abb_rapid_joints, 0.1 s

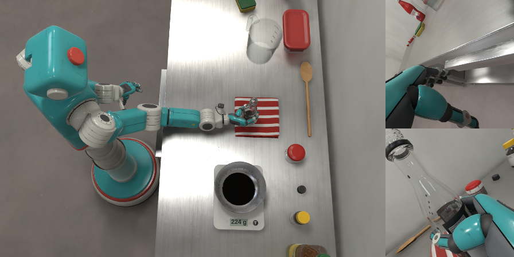R joints 43 -2 58 56 -55 13 109, 474 -380 990, 100 -5 2, -5 -100 4, 28, tips 11 10 81, 14 48 83, 2 47 82, -8 48 80, -18 53 72. L joints 13 2 -69 130 -27 -116 54, 205 -39 946, 0 0 -100, -100 0 0, 63, tips 10 8 81, 14 -69 82, 3 -70 83, -8 -70 80, -19 -69 68. Torso joints 433. Camera 35 -562 2162, 20 22 -95, 73 -68 -1
T_ROB_R: MoveAbsJ [43.1,-1.6,58.5,55.9,-55.1,12.8,108.9], vmax, fine, tool0;
T_ROB_R: g_MoveTo 27.9;
T_ROB_R: Set_thumb [10.6,9.7,81.3];
T_ROB_R: Set_index [14.3,48.4,82.5];
T_ROB_R: Set_middle [2.1,46.7,82.2];
T_ROB_R: Set_ring [-8.0,48.4,80.3];
T_ROB_R: Set_little [-17.8,53.3,71.5];
T_ROB_L: MoveAbsJ [13.4,2.0,-68.8,130.2,-27.0,-115.6,54.3], vmax, fine, tool0;
T_ROB_L: g_MoveTo 63.4;
T_ROB_L: Set_thumb [10.0,7.6,81.3];
T_ROB_L: Set_index [13.9,-69.4,82.1];
T_ROB_L: Set_middle [2.6,-69.8,82.7];
T_ROB_L: Set_ring [-8.3,-70.2,80.2];
T_ROB_L: Set_little [-18.6,-68.7,67.6];
Set_torso [433.3];

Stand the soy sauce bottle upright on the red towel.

T_ROB_R: MoveAbsJ [43.1,-1.6,58.4,55.9,-55.1,12.8,108.9], vmax, fine, tool0;
T_ROB_R: g_MoveTo 15.0;
T_ROB_R: Set_thumb [10.6,8.7,81.3];
T_ROB_R: Set_index [14.3,49.4,82.5];
T_ROB_R: Set_middle [2.1,47.7,82.2];
T_ROB_R: Set_ring [-8.0,49.4,80.3];
T_ROB_R: Set_little [-17.8,54.3,71.5];
